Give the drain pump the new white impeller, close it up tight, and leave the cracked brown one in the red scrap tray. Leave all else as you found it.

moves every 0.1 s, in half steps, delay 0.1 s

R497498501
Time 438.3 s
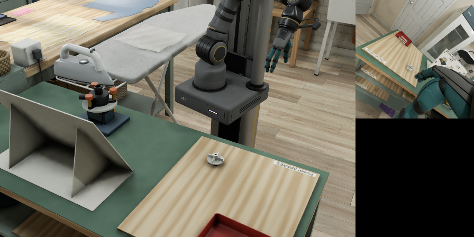C532 R585642561500600500433500425081t513490603i518589604m503590605e558602649

R496494500
R496482500e500484500
R498464499e500466500
R498446499e500450500
R497434501e501446498
R496438500e500446500
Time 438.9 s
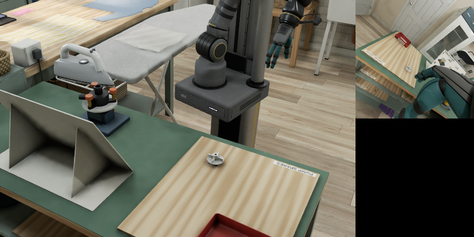C532 R585636561500600500433500425081t513490603i518589604m503590605e558596649

R496442500e500446500
R496444498e500446500
R498446499e500446500
R497446501e500446500
R497456501e499446502
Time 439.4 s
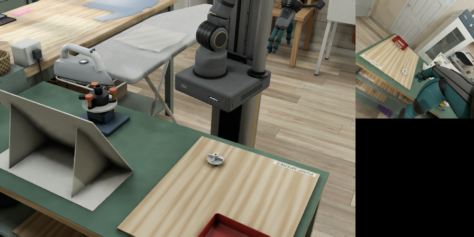C532 R585624561500600500433500425081t513490603i518589604m503590605e558584649

R496470500e499458502
hold
hold
hold
hold
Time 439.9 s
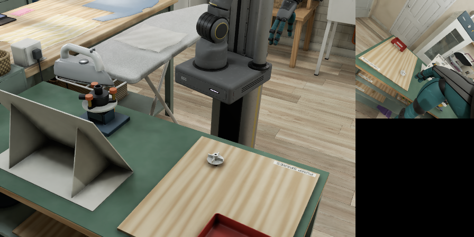C532 R585619561500600500433500425081t513490603i518589604m503590605e558579649

Re492496494
Re479490488
Re469488481
hold
hold
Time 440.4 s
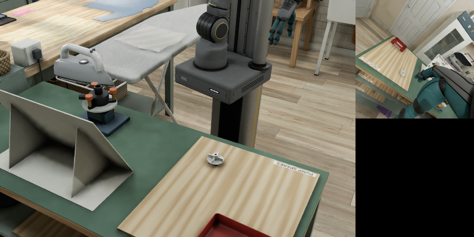C532 R585619561500600500433500425081t513490603i518589604m503590605e555577647

hold
hold
B504503504
B514510516
B527519531
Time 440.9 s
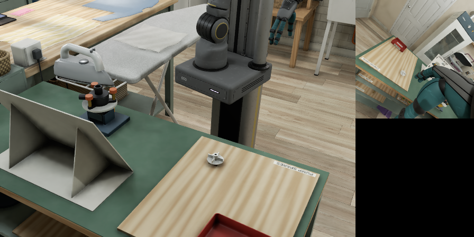C532 R586619560500600500435499424081t513490603i518589604m503590605e554577644

B538527544
B545533551
B546534553
B541530548
B532523537
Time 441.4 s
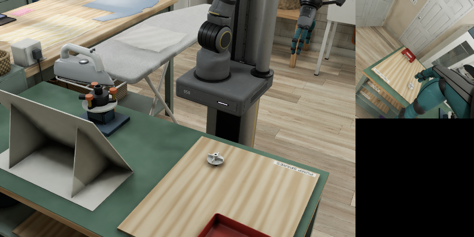C532 R599619541500600500448500414081t513490603i518589604m503590605e554577620

R497496505 B519513522
hold
hold
hold
hold
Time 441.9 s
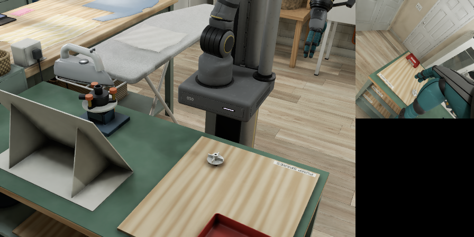C532 R603619539500600500452500413081t513490603i518589604m503590605e555577615

hold
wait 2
Rm500499500
Ri498500500m500487500
Ri497500500m500460488
Ri496500500m501453471
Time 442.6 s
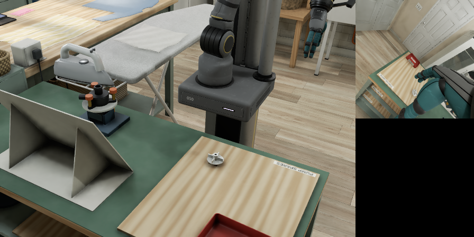C532 R603619538500600500451500413081t513490603i517589604m503582605e555577615

Ri497500500m502463460
Ri498500500m502484468
hold
hold
hold
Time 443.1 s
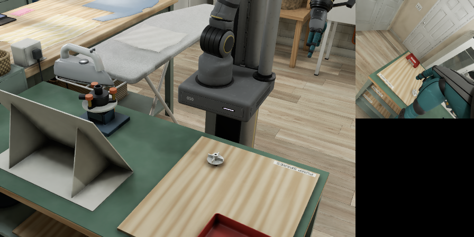C532 R603619538500600500451500413061t513490603i513589604m505537563e555577615

R475502501500504500500t500505501i500495501
R447508503500512500500t500511501i500489501
R405514507500522500500t500512501i500489501
R373518510500532500500t500513500i500488500
R353520513500544500500t500512500i500487500
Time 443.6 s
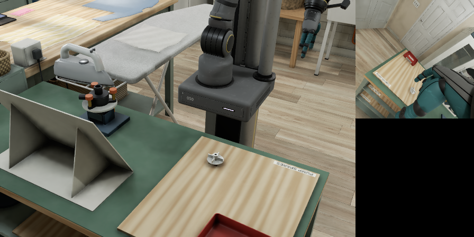C532 R596620539500600500447500415047t513499605i513579605m505537563e552577618

R347522513500554500500t500512500i500487500
R345524512500562500500t500513500i500488500
R345524512500568500500t501514498i501487498m500500499
R345524514502570501500t500498500i500499500m500499500
R345524514502570501500t499500500i499500500
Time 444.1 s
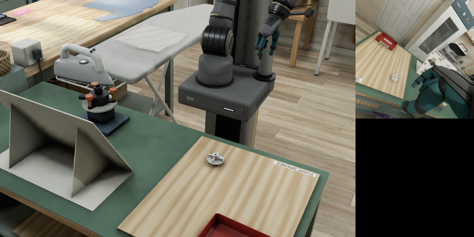C532 R562625542501600499416500446016t513519604i514558604m505537562e554582632

R345526514502570501500t500509498i500491498m500500499
R345526512501570503500t503532489i504469488m500500498
R345526512501572503500t500501500i500500501m500501500
R345526512501572503500i498512503m500500501
R345528512501572503500t499485504i498517505
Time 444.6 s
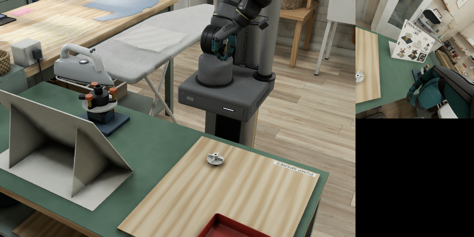C532 R533630544501600500401501488000t514533600i515543601m505537561e557581629

R345528512501570503500i499508501
R345528512501570503500
R345528514499570502500
R345528514499570502500
R345530514499570502500
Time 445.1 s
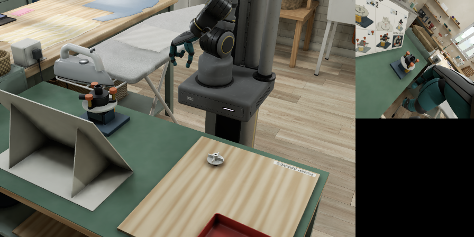C532 R498637548501600500410501544017t513518604i513560605m505537562e547575609

R345530512501570503500
R347532513501570503500
R347532513501570503500
R346534514499570502500
R347536513499568502500
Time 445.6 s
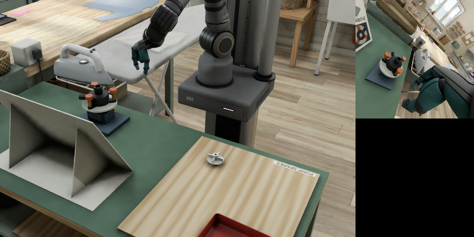C532 R467643550501600500443500582018t513518604i513560605m505537562e521578594

R347538513499564502500
R352540513501556503500
R358544513501546503500
R383544512501534503500
R413542509499522502500
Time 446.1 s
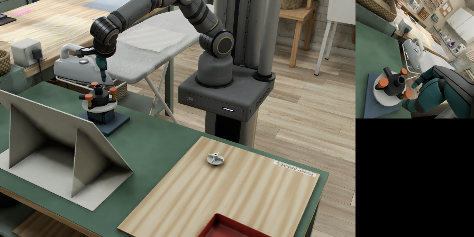C532 R436651553501600500482500598018t513518604i513560605m505537562e496597582

R451528505499512502500
hold
hold
hold
hold
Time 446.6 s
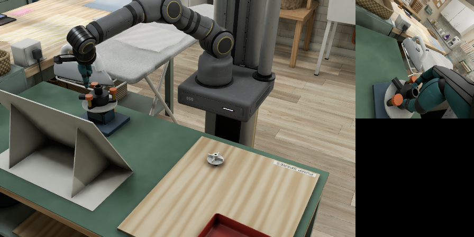C532 R427656554500600500490500599018t513518604i513560605m505537562e492603579

R500516500500520500500
R499534497500540500500
R499548497500556500500
R499552497500556500500
R501546498500540500500
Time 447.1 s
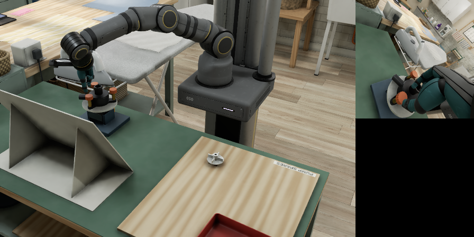C532 R427663554500600500516500599018t513518604i513560605m505537562e487613576

R500540500
R500528500
R500518500
hold
R500504500
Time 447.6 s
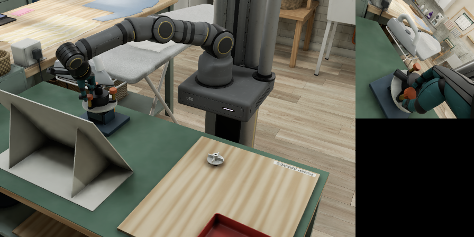C532 R427669554500600500525500597018t513518604i513560605m505537562e486618575

hold
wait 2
Rt500503500i500497500
Rt500506500i500495500
hold
R500500500500498500500t500505500i500495500
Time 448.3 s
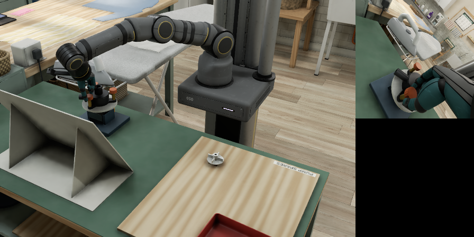C532 R427669554500600500525500597012t513522604i513557605m505537562e486617575

Rt500502499i500497499
R500500500500494500500t500508498i501491498m500500498
R500500500500476500500t501514496i502485495m500500497
R500498500500452500500t502517495i503483494e517440524
R499498502500418500500t501517495i503482494m500500497
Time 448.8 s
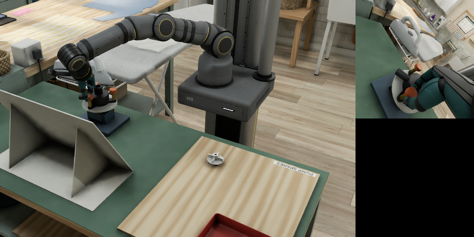C532 R427669554500600500513500599010t513524604i513555605m506537560e487613576

R497498501500392500500m500500497
R497498501500374500500i503483495
R499498502500368500500i503484495m500500497
R499498502500366500500e560414573
R499498502500366500500
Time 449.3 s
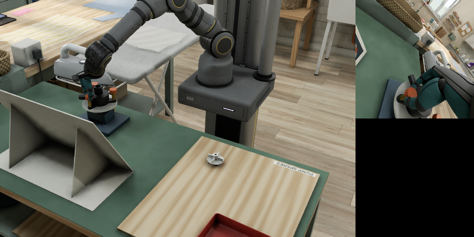C532 R427669553500600500432500573010t512523604i514554605m506537556e498592587

R499498502500366500500t502518494m500500498
R499500502498366499500
R499500502498368499500
R499502502498370499500m500501498e500490582
R497504501500374500500
